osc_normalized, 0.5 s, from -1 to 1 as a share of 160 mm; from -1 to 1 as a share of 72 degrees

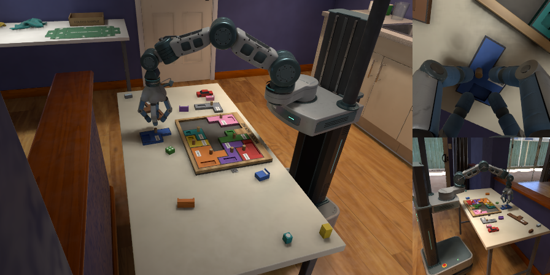R 655 -212 84, 0 0 -100, 42 91 0, 38, tips 0 -28 157, 28 0 157, 0 28 157, -28 0 157. Base. Camera 991 853 729, -40 -73 -56, -88 47 3

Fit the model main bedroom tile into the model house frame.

[0.018, -0.016, -0.079, 0.000, 0.000, 0.000, 0.53, 0.000, 0.000, 0.000, 0.000, 0.000, 0.000, 0.000, 0.000, 0.000, 0.000, 0.000, 0.000, 0.000, 0.000, 0.000]
